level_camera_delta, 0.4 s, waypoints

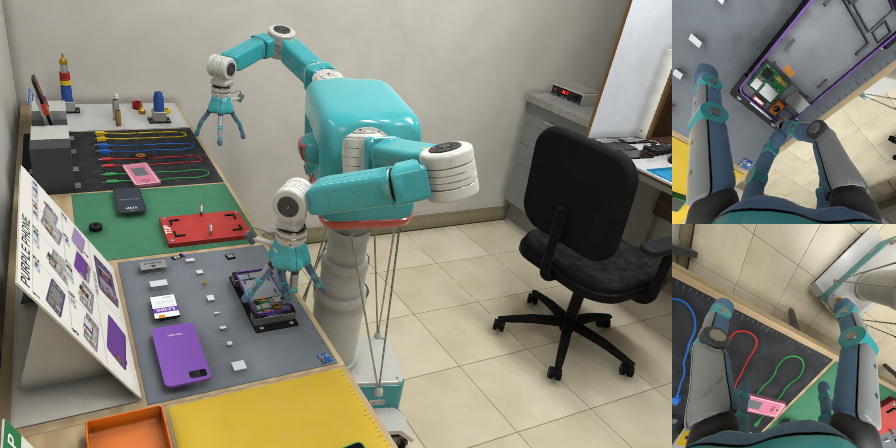R -303 637 1769, 0 100 0, 16 0 -99, 126, tips 0 -73 123, 72 0 123, 0 72 123, -72 0 123. L -28 680 980, 0 100 0, -40 0 91, 0, tips 0 6 122, 85 0 117, 0 -5 121, -80 0 120. Base. Camera 740, 5 46 89, 99 -11 0

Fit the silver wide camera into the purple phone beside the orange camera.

R500500500 L500504501500500500500t500495497i500500500m500508495r496500497 B500500500
